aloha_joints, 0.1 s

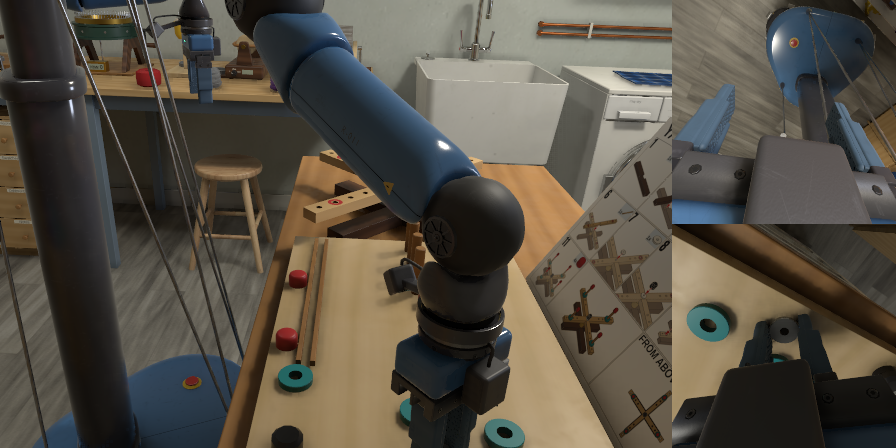R joints 76 34 36 0 -70 -1, 202 -723 39, 0 -1 -100, -97 -26 0, 29. L joints -7 -46 141 0 -96 7, 165 205 176, 0 0 -100, 0 -100 0, 94. Torso joints 840. Base. Camera -48 -1035 438, 36 83 -42, 92 -39 3
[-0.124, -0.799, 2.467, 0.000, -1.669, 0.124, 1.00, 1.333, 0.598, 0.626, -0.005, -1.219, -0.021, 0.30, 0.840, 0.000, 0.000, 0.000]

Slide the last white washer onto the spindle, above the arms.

[-0.118, -0.799, 2.467, 0.000, -1.668, 0.118, 1.00, 1.328, 0.550, 0.758, -0.005, -1.303, -0.025, 0.01, 0.840, 0.000, 0.000, 0.000]
